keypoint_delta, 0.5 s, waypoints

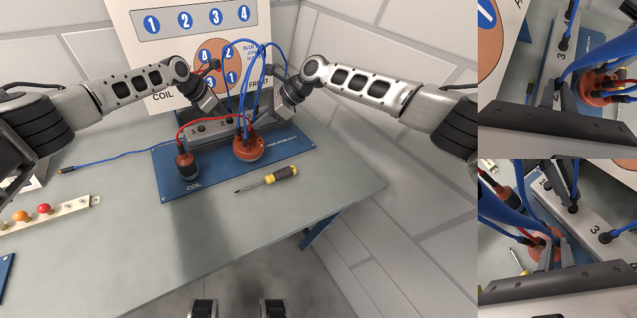R 53 374 453, -62 78 6, 11 1 99, 13. L -39 381 509, 57 78 25, 41 0 -91, 13. Base. Head 0 50. Camera 1295, 0 77 64, 100 0 0

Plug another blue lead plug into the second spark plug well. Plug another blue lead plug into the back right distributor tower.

R498503500503502513500502487 L501521499489505512499505488 B500500500 E500499
